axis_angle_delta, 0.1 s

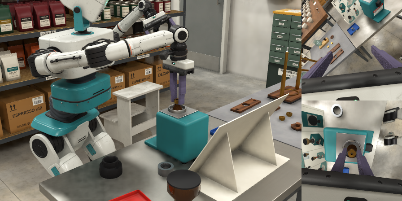R 558 -39 224, 0 0 -100, -93 37 0, 33. L 274 434 344, 72 -31 -62, -62 -67 -39, 128. Base. Camera 1128 -1237 729, -47 81 -36, 87 50 -1

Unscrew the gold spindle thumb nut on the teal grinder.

right position: 0.0 0.0 0.0; rotation: 0.09 0.46 -0.88 0.1; gripper: 1.3
base: 0.0 0.0 0.0
